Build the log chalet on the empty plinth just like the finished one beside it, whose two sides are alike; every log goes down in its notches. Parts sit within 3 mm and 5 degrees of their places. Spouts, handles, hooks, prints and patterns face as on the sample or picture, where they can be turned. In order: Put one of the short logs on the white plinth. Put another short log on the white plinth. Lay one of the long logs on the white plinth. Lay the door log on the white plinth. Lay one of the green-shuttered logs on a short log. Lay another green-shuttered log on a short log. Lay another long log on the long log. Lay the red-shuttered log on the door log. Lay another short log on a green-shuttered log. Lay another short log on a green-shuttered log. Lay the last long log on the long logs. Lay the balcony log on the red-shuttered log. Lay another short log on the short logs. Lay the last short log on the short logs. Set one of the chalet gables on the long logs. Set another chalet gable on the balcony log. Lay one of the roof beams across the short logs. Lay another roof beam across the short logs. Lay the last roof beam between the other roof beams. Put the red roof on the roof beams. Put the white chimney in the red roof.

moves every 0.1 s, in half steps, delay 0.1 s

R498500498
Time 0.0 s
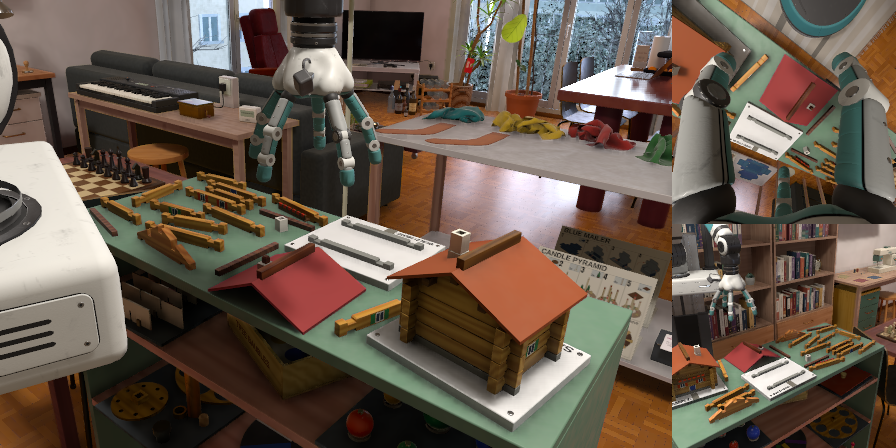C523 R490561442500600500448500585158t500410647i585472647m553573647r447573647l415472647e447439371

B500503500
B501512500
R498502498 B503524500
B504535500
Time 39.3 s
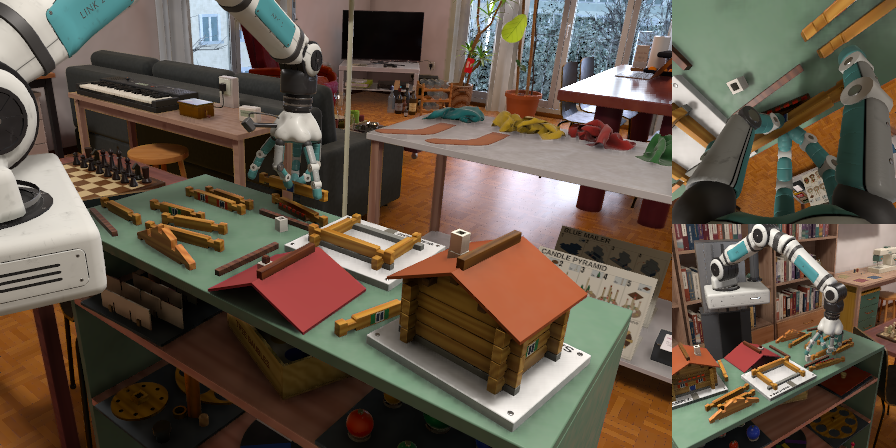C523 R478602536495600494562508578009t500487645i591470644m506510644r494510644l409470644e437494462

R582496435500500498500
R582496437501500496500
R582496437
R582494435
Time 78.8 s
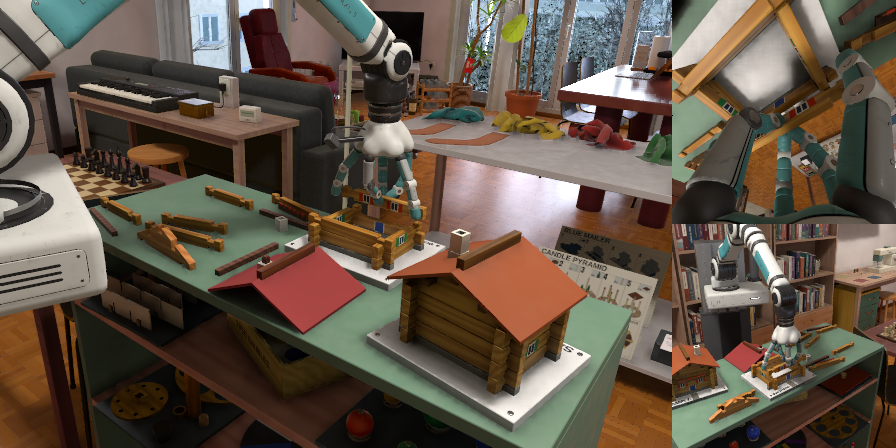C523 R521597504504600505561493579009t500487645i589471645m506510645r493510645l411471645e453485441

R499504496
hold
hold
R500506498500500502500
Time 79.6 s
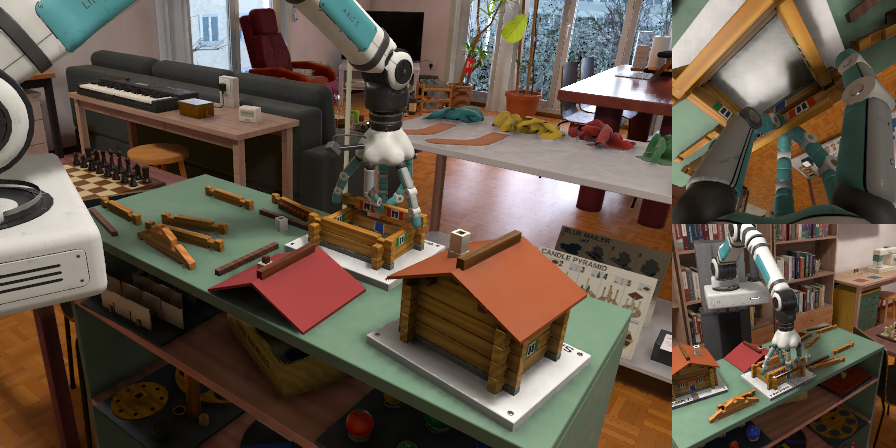C523 R521601504503600504561495579009t500487645i589471645m507510645r493510645l411471645e454487442

R498514498t500518488m494487491r505487492
R500510498t500506497m499495498r501495498
Rt500499500m501500500r500501500
Rm501500500
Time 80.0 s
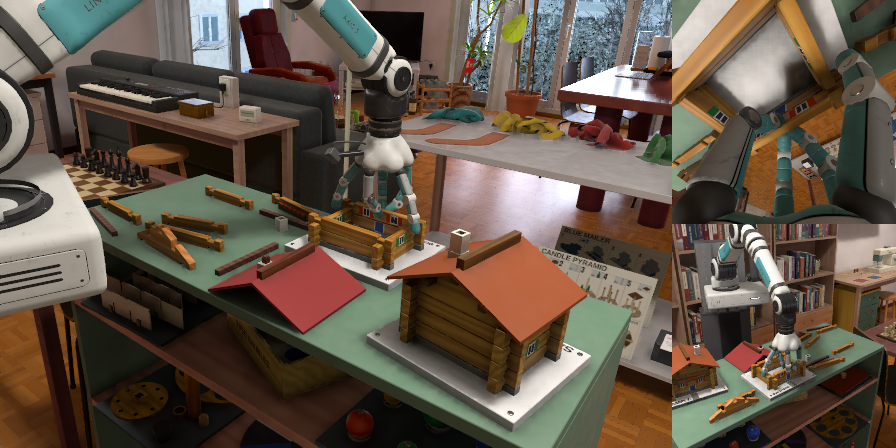C523 R521604504503600504561495579010t500486646i589471645m507511645r493511645l411471645e455488443

Rt500500499m501501499r499501499
Rt500500499
R498502498t500497500i503499499m502503500r497502500l497499499
Rt500494500i510497495m504505501r495505501l490497495
Rt500493501i513496492m505505502r495505502l487496492
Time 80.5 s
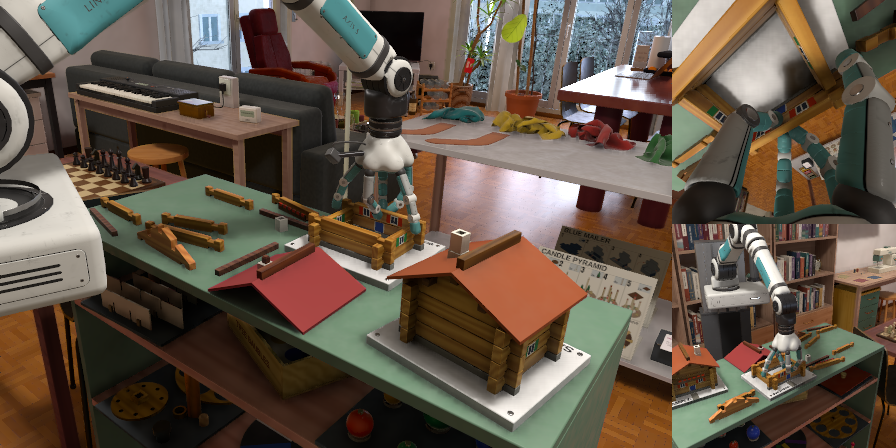C523 R521604504503600504561494579015t500484645i589471645m508513645r492513644l411471645e455488443

R501498496t500496501i513496492r497504502l484495489
R501486496i512496492m502502501l486496489
R494472499i508497494l489497491
R473460503i508497494
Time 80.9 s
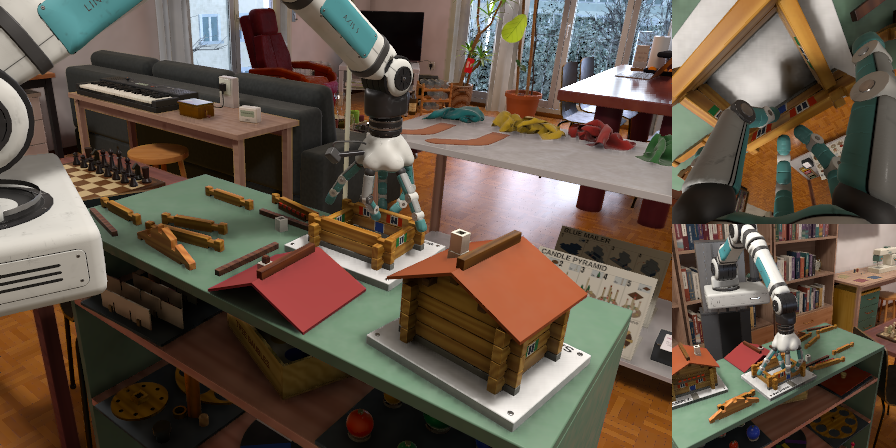C523 R521602504504600504561494579028t500478646i605466635m513517646r487517647l393465634e454486442

R446460508500500502500t500501500i506498495m499499500r501499500l496499497
R420476513t500503499i503499497m498498499r502498499l499499499
R403496516t500501500i501499498m499499500r501499500l499499499
R397508516500502500500i502499498
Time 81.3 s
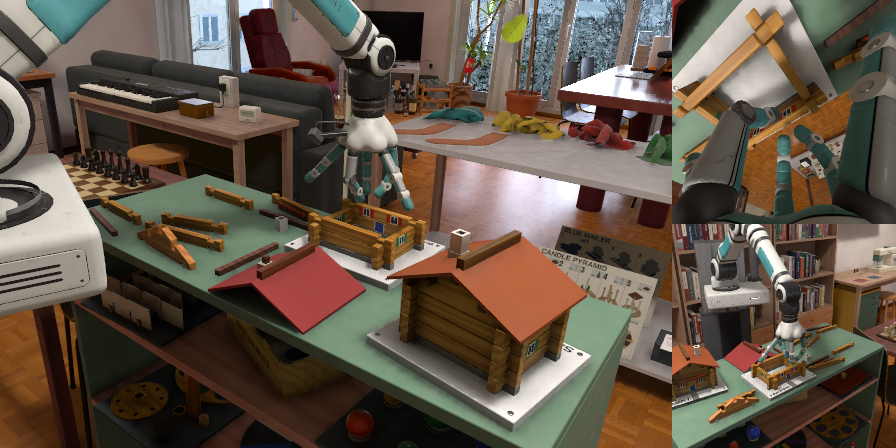C523 R508595507503600504561495579025t500480646i610464632m512516646r488516646l388464630e445478442

R397512516500504502500i502499498l499500499
R399512517
R399512517498502502500i503499497
R397510518
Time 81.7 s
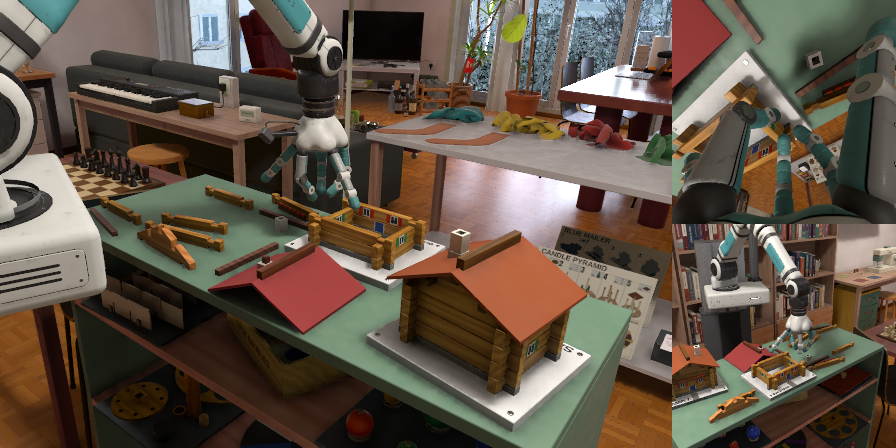C523 R488597511503600504563495578025t500479646i610464632m512516646r488517647l387463629e437474443

R397512518500502502500
R397512516
R397512516
R397510518500502502500
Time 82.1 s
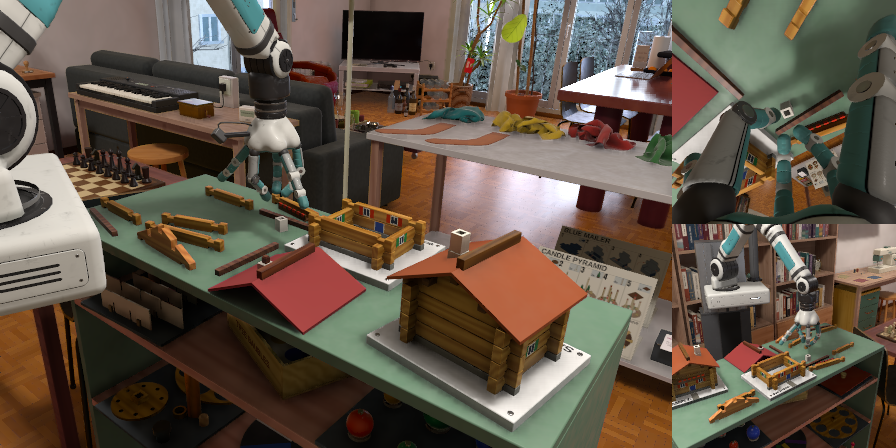C523 R466600515502600503564496577025t500479646i611464630m512516646r488517647l387463629e428472445

R397512516
R399512517500502502500
R399512517
R397512518500502502500
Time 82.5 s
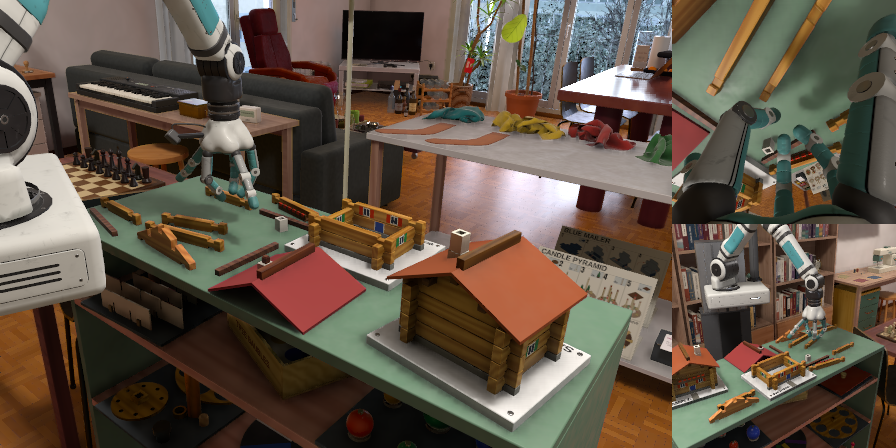C523 R443602520502600502565497576025t500479646i612463630m512516646r488517647l387463629e419471448

R397512516
R397512516500502502500
R397512516
R397512518500502502500
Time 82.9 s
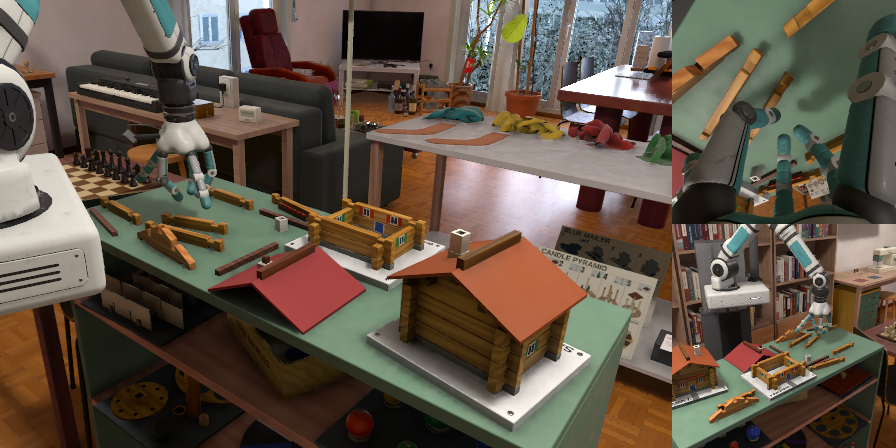C523 R418605525501600501566498575025t500479646i612463630m512516646r488517647l387463629e407472452

R398510519
R405512516
R414510514500502502500
R431510511
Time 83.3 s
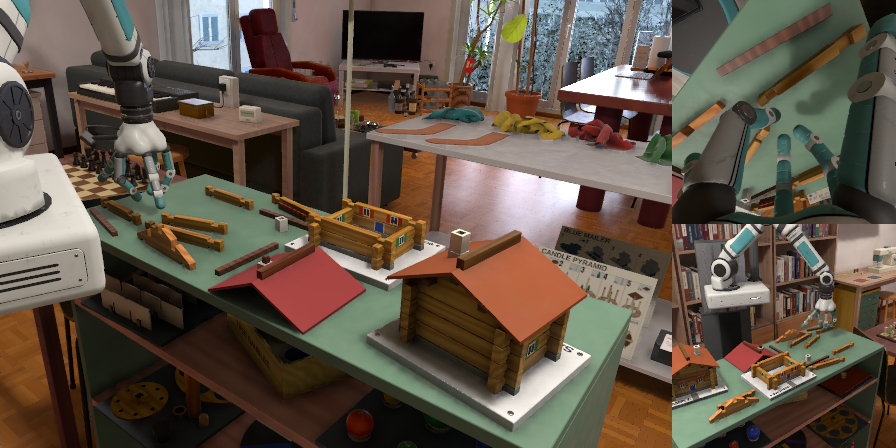C523 R396607529501600501567499574025t500479646i612463630m512516646r488517647l387463629e398475456

R449510508500500502500
R469510504
R482510500
R490506500
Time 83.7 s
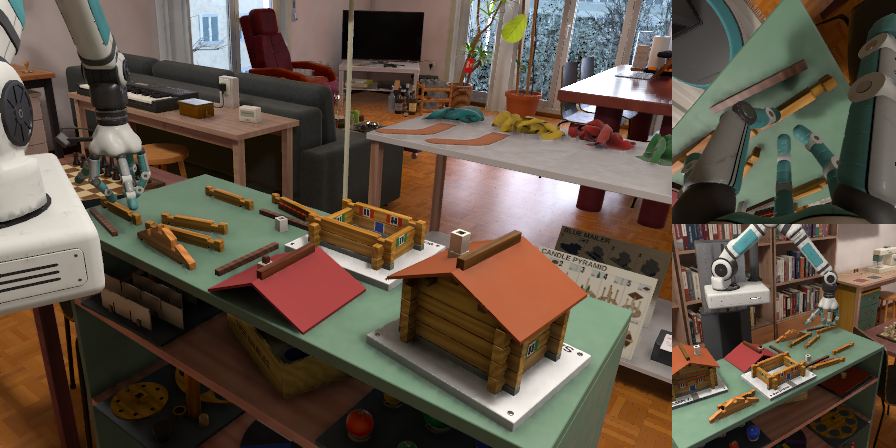C523 R387609531500600500568500574025t500479646i612463630m512516646r488517647l387463629e394477458

hold
hold
hold
R502514498
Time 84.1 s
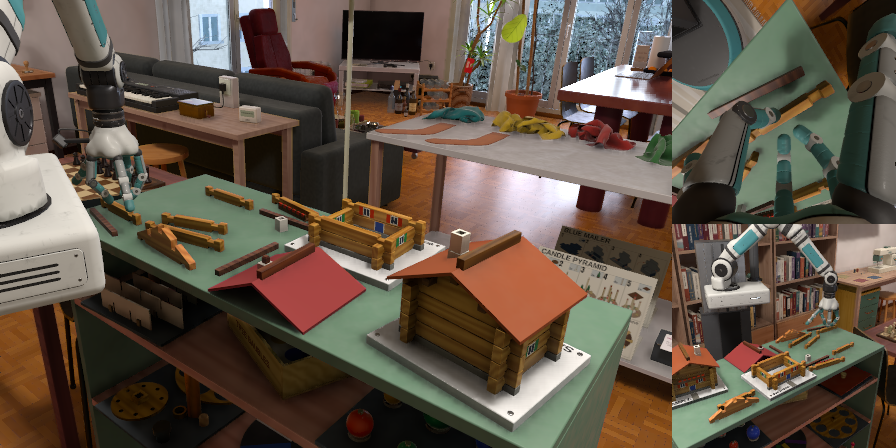C523 R386610532500600500567500574025t500479646i612463630m512516646r488517647l387463629e394478458

R502526498
R500528498
R500522498t500502500i501500499m499499500r501499500
R500514498t500505500m497496500r503496500
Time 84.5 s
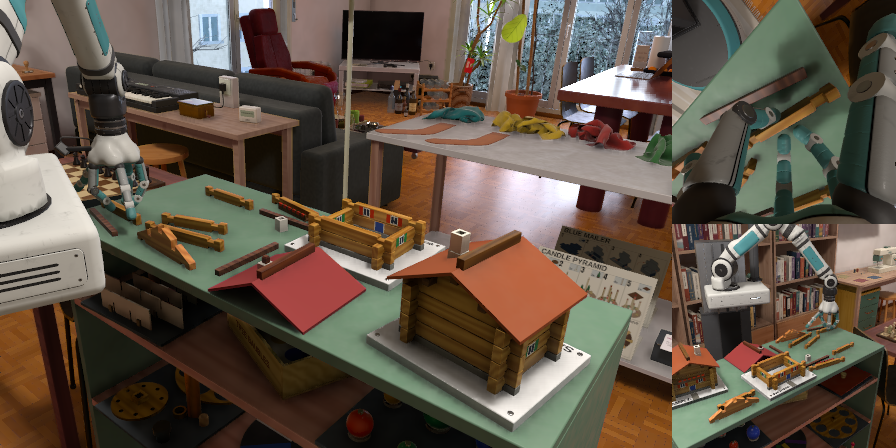C523 R386615532500600500567500574025t500480647i612464630m512516646r488516647l387463629e394480461

R500510498
Rt500505500m497496500r503496500
Rt500505500m497496500r503495500
Rt500504498m498497498r502497498l501500501
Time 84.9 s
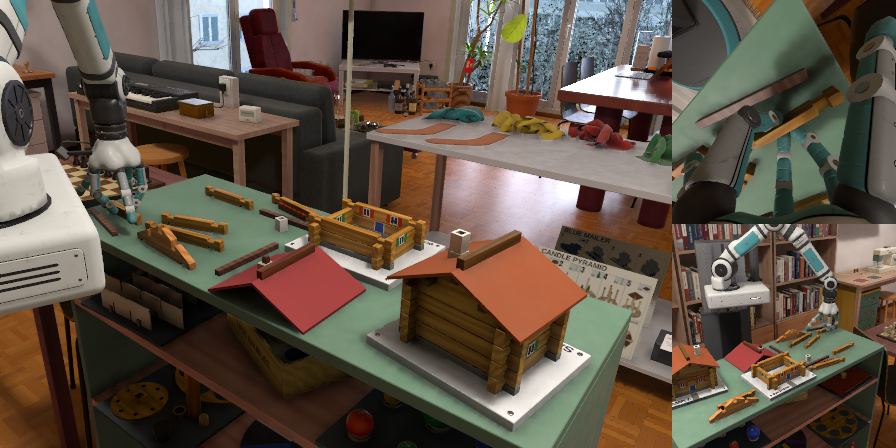C523 R386616532500600500567500574015t500485647i610464631m509513647r491513647l387463629e393481461

Rt500511493i499500500m494491494r506491494l504501504
R498498498t500518488i496501503m491486490r510486489l506502505
R498484498t500516490i494502505m493488492r508488492l506502505
R505470495t500517489i495502504m492487491r508487491l506502505
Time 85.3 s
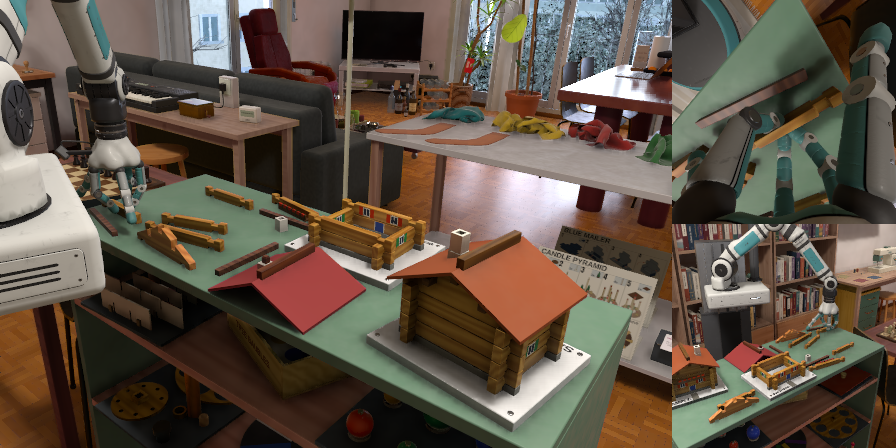C523 R386615532500600500567500574010t500487646i605466636m507511645r493511646l391465633e393481461

R529462487500498500500t500518488i497501502l506502505
R555460478500494500500l506502505
R581468471500484500500i500500499m492487490r508487490l506502504
R594478468500474500500i502500499m492486490r508486490l506502504
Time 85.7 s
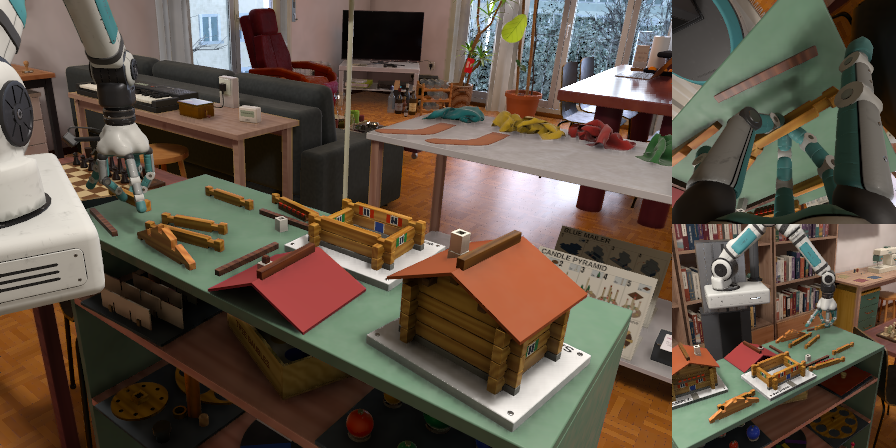C523 R394607529500600500565500576010t500487645i598468641m507511645r493511645l398467638e397475456

R601486465500468500500l506502504
R601486465500466500500t500519487i503499498m492486490r508486490l506502504
R601486465498464498500
R601486465498464498500
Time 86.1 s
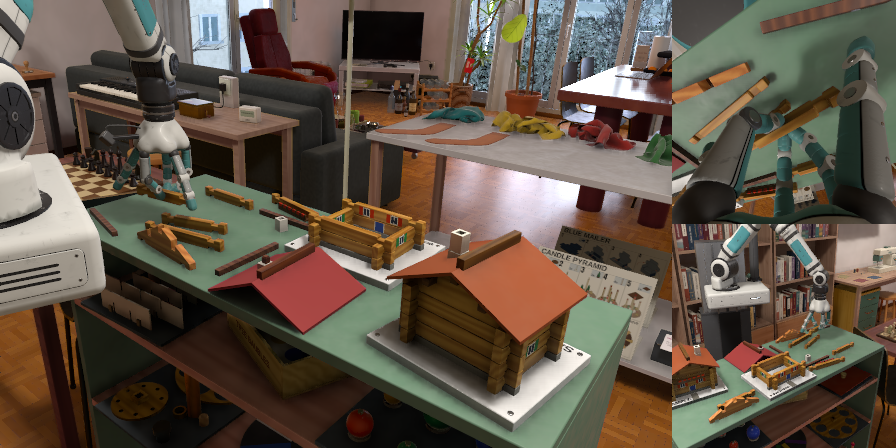C523 R416603521499600501545500589009t500487645i599468640m507510645r493510645l405469643e406470450

R601486463500464500500m492485490r508485490
R601486463500464500500
R599486464500464498500l499500499
R599486464498464498500r507485490
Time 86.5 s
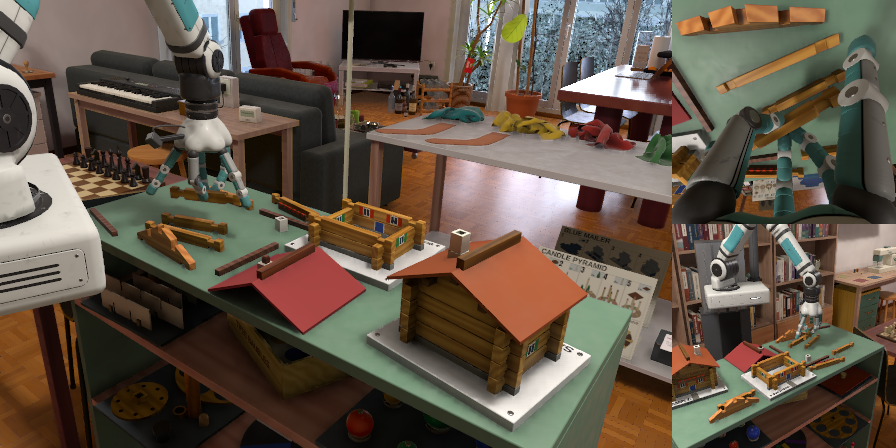C523 R438600514499600500519500598009t500487645i600468640m507510645r493510645l407470644e415467445

R599486464498464498500
R601486465500464498500m493485490l502501501
R599486464500464500500
R599486464500464500500
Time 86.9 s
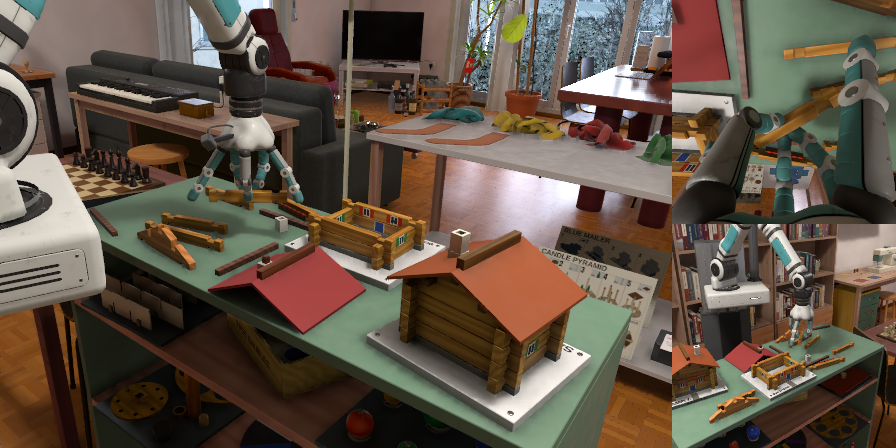C523 R460597506500600500492500600009t500487645i600468640m507510645r493510645l407470643e424466440

R601486465500464498500
R601486463500464498500
R599486464500464498500
R599486464498464498500
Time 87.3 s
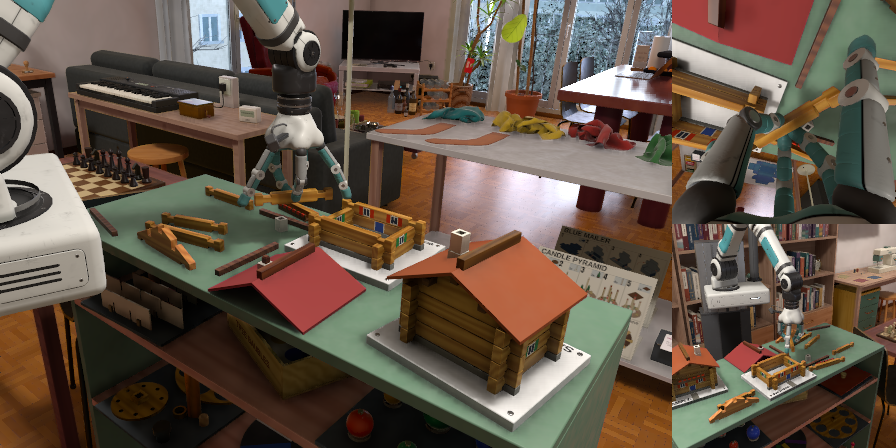C523 R482594498499600500465500594009t500487645i600468640m507510645r493510645l408470644e432467436

R601486465498464498500
R599486464500464500500
R599486464500464500500
R599488464500464498500
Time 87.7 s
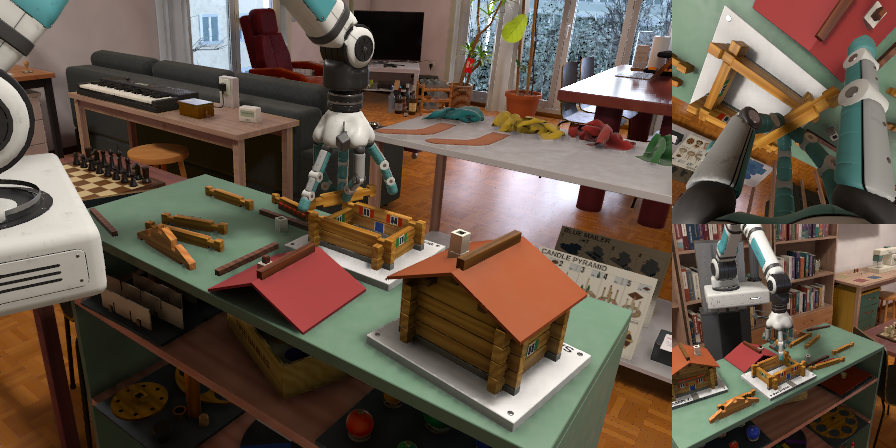C523 R504591491499600500441500581009t500487645i600468640m507510645r493510645l408470644e441471434

R592498465500466498500m494484490r506484490l502500500
R581510469500470498500
R559524479500480498500
R535532487500488498500t500520487l501500501
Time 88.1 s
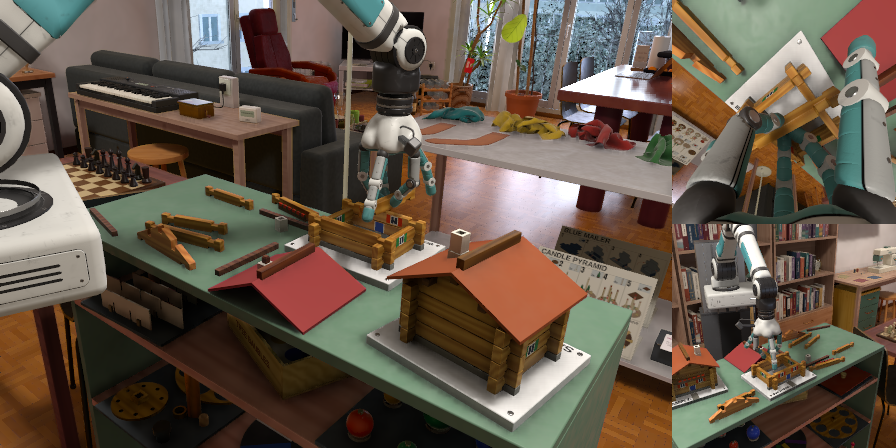C523 R524592484500600500423500563009t500487645i600468640m507510645r493510645l410471644e453478432

R516530493
R505522495
R499514496
hold
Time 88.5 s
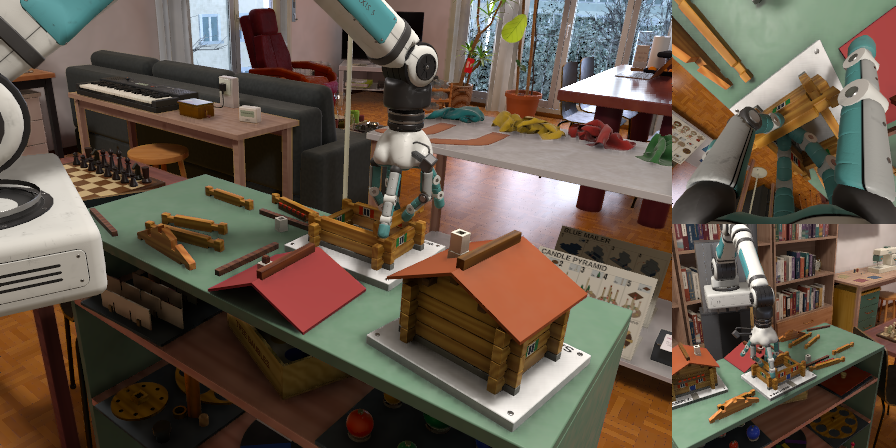C523 R526597483501600500421501562009t500487645i600468640m507510645r493510645l411471645e455481433

R498500498
hold
hold
R500506498498500500500
R500512498498498500500t500519487m495484491r505484491
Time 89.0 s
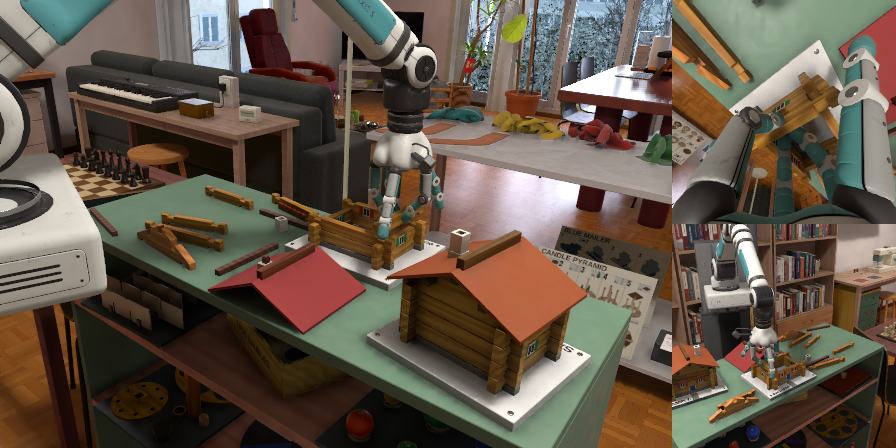C523 R526597483501600500421501562009t500487645i600468640m507510645r493510645l411471645e455481433

R500516498
R500514498
R498514498
R498512498t500515491m496489493r504489493
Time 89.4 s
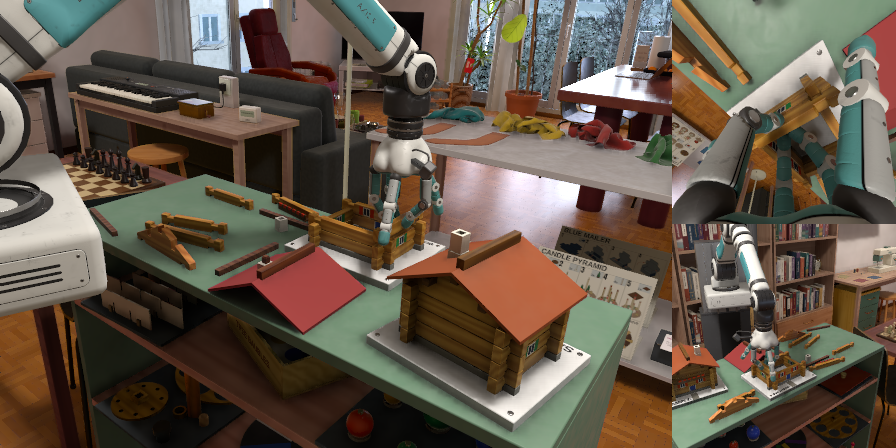C523 R526600483501600499421501561009t500487645i600468640m507510645r493510646l411471645e456482434

R498510498t500505497m499496498r501496498
R500506498t500499500m501500500r500501500
hold
R499502496m501501500r499501500
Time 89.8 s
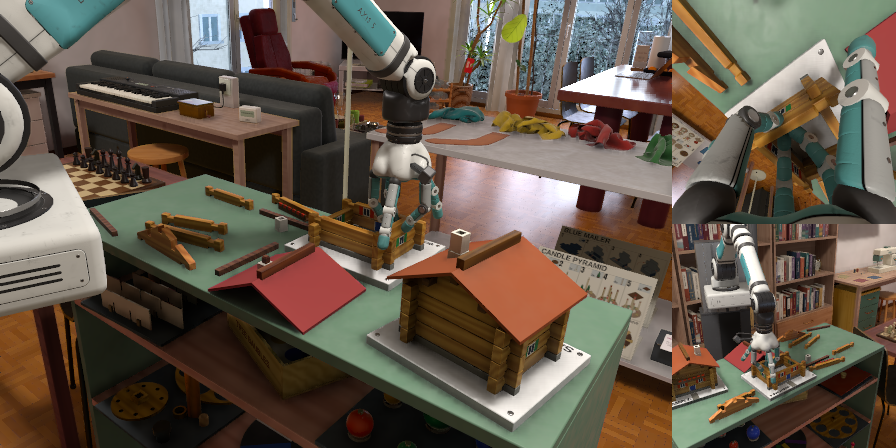C523 R526602483501600499421501561012t500485646i600468640m508511646r493511646l411471645e457483435

Rt500500499
Rt500498500m502502500r498502500
Rt500493500i504499497m504506500r495506500l492498496
Rt500492500i506498495m505506500l487496492
Rt500495501i506498495l484495489
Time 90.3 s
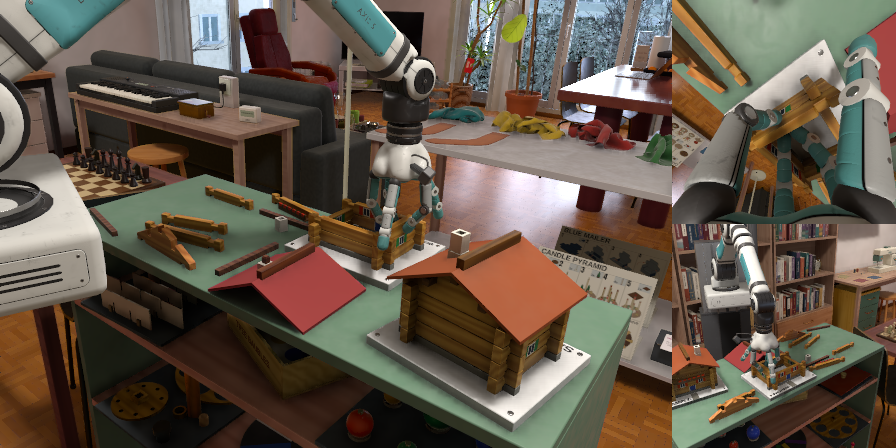C523 R526602483501600499421501561024t500479646i602467638m511516646r489516646l405469643e457483434

R500498498t500499501i508497494m502502501r498502501l485495489
R500486498i508497493l489496492
R496472499i507498494l493498494
R477458504500504500500l496499496
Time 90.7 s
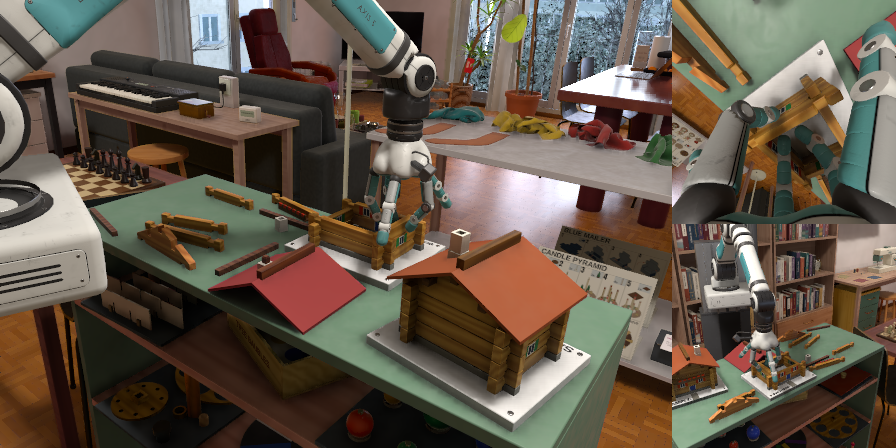C523 R526600483501600499421501561029t500478647i610464632m513518647r487518647l390464632e457483434

R455456512500510500500t500501500m499499500r501499500
R431470521500520500500t500504499i500500499m498498499r502498499l499500499
R411492527500528502500t500501500i501500499m499499500r501499500l499499499
R402506530500532502500
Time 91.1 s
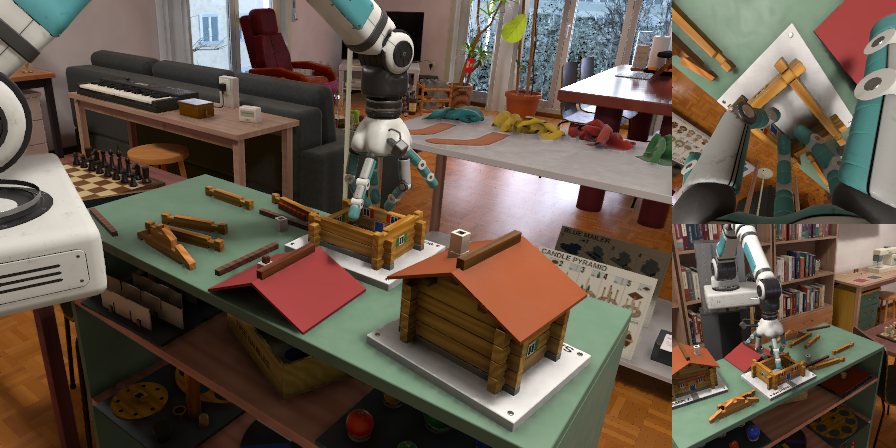C523 R515592487501600499428502569025t500480646i612464630m512517646r488517646l388464630e449476433

R404510530502534500500
R405510528502536500500
R405510528502536500500
R405510528500536500500
